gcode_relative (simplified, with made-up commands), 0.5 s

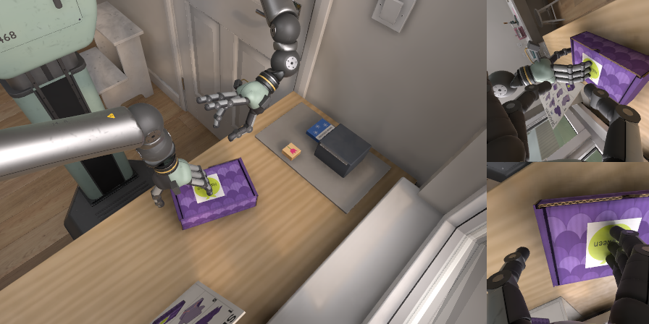R 466 82 849, 9 13 -99, 37 92 16, 113, tips 0 -66 145, 23 65 146, 0 65 146, -23 65 146. L 444 252 965, 0 -88 -47, 38 44 -81, 46, tips 0 32 145, 23 -102 129, 0 -31 147, -23 -102 129. Base. Camera 848 -104 1608, -38 41 -83, 68 73 5

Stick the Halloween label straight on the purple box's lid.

T1 G91 G1 X1.7 Y3.2 Z13.9 A-0.3 B0.2 C0.0 S119.8
T1 M100 (thumb) 0.0 -4.0 -0.1
T1 M100 (index) 0.0 3.0 -0.1
T1 M100 (middle) 0.0 3.3 -0.2
T1 M100 (ring) 0.0 5.2 -0.5
T2 G91 G1 X0.4 Y0.3 Z-0.3
